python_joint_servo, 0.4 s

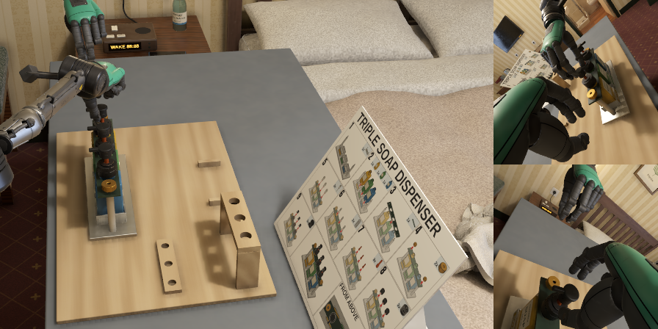R joints 129 32 -107 104 126 -28 -17, 494 98 185, 7 32 -95, 25 91 33, 47, tips 15 16 124, 24 78 126, 6 78 125, -10 40 66, -21 39 59. L joints 111 83 -82 100 139 -75 -63, 473 282 203, 12 -27 -95, -16 94 -29, 20, tips 15 -29 124, 24 -64 126, 6 -64 126, -10 -40 66, -22 -39 60. Torso joints 168. Base. Camera 483 -1174 902, 20 80 -56, 98 -22 4
right.servo_j([2.252, 0.562, -1.866, 1.808, 2.199, -0.489, -0.303])
right.gripper.move(0.047)
right.move_thumb(0.015, 0.016, 0.124)
right.move_index(0.024, 0.078, 0.126)
right.move_middle(0.006, 0.078, 0.125)
right.move_ring(-0.010, 0.040, 0.066)
right.move_little(-0.021, 0.039, 0.059)
left.servo_j([1.939, 1.445, -1.434, 1.752, 2.430, -1.313, -1.095])
left.gripper.move(0.020)
left.move_thumb(0.015, -0.029, 0.124)
left.move_index(0.024, -0.064, 0.126)
left.move_middle(0.006, -0.064, 0.126)
left.move_ring(-0.010, -0.040, 0.066)
left.move_little(-0.022, -0.039, 0.060)
torso.move(0.168)
base.move(0.000, 0.000, 0.000)

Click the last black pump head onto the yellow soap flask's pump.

right.servo_j([2.267, 0.731, -1.801, 1.861, 2.248, -0.635, -0.393])
right.gripper.move(0.050)
right.move_thumb(0.015, 0.014, 0.124)
right.move_index(0.024, 0.079, 0.125)
right.move_middle(0.006, 0.079, 0.125)
right.move_ring(-0.010, 0.041, 0.066)
left.servo_j([1.937, 1.445, -1.435, 1.753, 2.429, -1.311, -1.097])
left.gripper.move(0.021)
left.move_thumb(0.014, -0.029, 0.125)
left.move_little(-0.021, -0.039, 0.059)
torso.move(0.169)
